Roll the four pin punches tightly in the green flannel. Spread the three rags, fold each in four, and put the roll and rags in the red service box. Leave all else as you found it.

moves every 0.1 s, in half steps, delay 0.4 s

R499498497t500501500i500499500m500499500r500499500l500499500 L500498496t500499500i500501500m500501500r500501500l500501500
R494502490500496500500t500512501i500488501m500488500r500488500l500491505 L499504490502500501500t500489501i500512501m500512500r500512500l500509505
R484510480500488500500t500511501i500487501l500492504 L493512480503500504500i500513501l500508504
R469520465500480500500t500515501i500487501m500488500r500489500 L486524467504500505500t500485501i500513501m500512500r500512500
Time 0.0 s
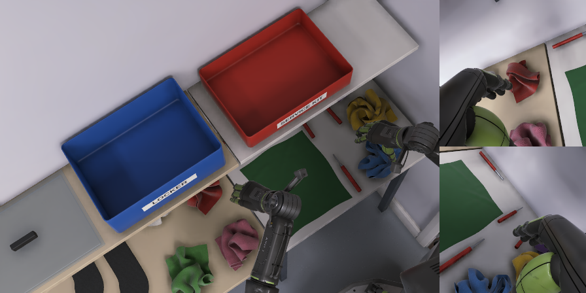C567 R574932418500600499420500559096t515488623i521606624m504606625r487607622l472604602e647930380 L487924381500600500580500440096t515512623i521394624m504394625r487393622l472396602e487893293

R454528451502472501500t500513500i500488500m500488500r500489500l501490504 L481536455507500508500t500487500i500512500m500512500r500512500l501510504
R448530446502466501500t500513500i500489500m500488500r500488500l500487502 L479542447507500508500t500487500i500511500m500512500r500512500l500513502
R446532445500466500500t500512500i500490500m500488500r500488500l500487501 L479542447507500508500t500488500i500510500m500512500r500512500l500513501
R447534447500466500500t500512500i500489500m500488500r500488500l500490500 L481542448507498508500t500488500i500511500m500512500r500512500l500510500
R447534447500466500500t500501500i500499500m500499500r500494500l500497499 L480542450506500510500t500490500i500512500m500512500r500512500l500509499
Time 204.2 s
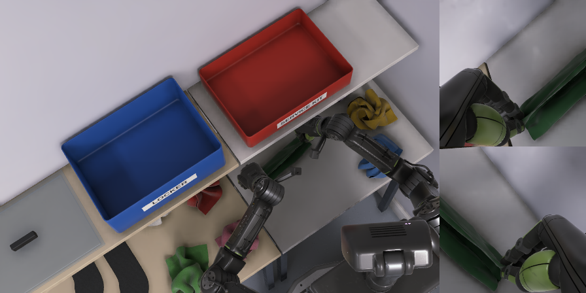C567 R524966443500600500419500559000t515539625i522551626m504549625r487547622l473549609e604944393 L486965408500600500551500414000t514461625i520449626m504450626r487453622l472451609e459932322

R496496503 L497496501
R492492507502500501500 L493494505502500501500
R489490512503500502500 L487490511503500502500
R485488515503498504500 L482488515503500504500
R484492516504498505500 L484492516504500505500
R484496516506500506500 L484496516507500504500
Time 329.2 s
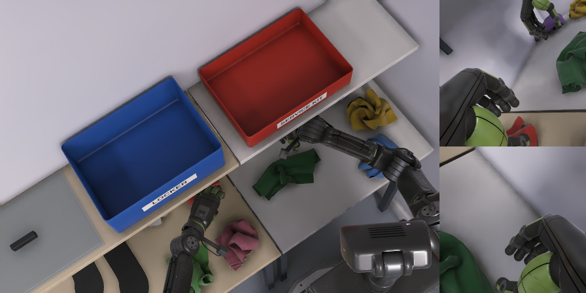C567 R514959436510599490432514572031t515523624i521570626m504570626r487570621l472572609e592934404 L455955388516591539466542416038t515480624i520427626m504427625r488427622l473424609e432901278

R563496510508496507500
R544496507504496505500
R523498504
R508498502500500500500
hold
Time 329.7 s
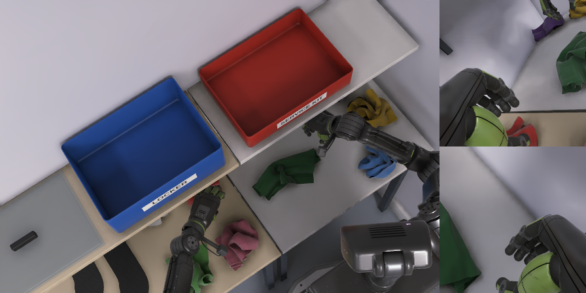C567 R533957441502600498427503568031t515523624i521570626m504570626r487570621l472572609e617935402 L455955388516591539466542416038t515480624i520427626m504427625r488427622l473424609e432901278

hold
Ri500501500
Rt515505500i500510501m500505501r500501500
Rt540525492i502535497m500525504r499513502l499505500
Rt550545477i504560482m500557496r497540499l494520497
Rt536560461i505558474m500571479r496557488l491535489
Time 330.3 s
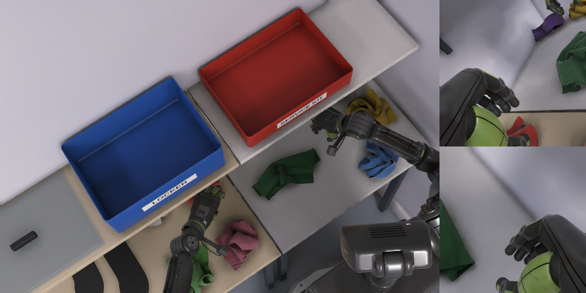C567 R539957442500600500426500567031t515523624i521570626m504570626r487570621l472572609e624934400 L455955388516591539466542416038t515480624i520427626m504427625r488427622l473424609e432901278

Rt502561454i503538476m501551478r497553480l490541480
Rt486541469l494530481
Rt490518485i500504496m500509492l498513489
Rt496502500i496490510m500497502r499506495l499506494
Rt499485510i491461525m499463517r500482511l500495504
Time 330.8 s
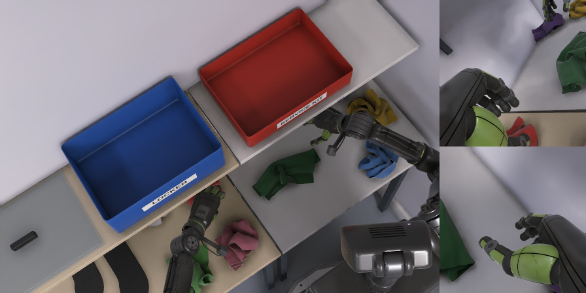C567 R539957442500600500426500567045t562553612i524616618m504610628r485596624l469584608e624934400 L456955388516591539466542416038t515480624i520427626m504427625r488427622l473424609e432901278

Rt490471514i491428527m500413506r504429512l504463516
Rt478458508i495421514m501407470r507404479l513426501
Rt468456496m502436453r506425451l516428468
Rt476469494r504469455l508456457
Rt486485494i500494499r501495480l505489470
